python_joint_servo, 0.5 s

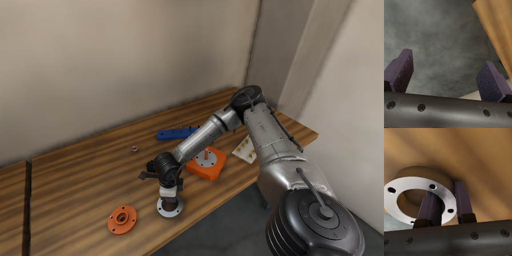R joints 89 80 -120 122 -108 64 34, 352 -412 878, 0 0 -100, 21 -98 0, 22. L joints 100 27 -86 97 100 -97 71, 517 82 1158, 0 0 -100, 0 -100 0, 94. Torso joints 360. Base. Head -75 40. Camera 182 -82 1519, 20 -74 -65, -97 -26 0
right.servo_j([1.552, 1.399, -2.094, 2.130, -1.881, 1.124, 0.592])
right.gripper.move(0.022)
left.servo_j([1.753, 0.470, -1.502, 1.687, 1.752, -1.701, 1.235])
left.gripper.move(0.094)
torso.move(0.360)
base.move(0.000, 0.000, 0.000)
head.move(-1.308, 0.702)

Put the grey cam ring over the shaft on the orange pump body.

right.servo_j([1.633, 1.564, -2.008, 2.157, -1.783, 1.260, -0.002])
right.gripper.move(0.000)
left.servo_j([1.753, 0.469, -1.502, 1.686, 1.751, -1.701, 1.234])
